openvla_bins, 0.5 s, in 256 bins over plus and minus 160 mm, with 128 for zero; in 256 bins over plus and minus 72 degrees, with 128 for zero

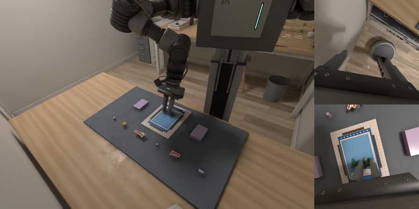R 45 24 729, -17 91 38, -76 -37 54, 20. L 682 -134 459, 8 77 63, -91 -20 35, 110. Camera 516, -8 -77 -64

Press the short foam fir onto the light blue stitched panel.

128 124 125 128 128 128 15 128 128 128 128 128 128 255
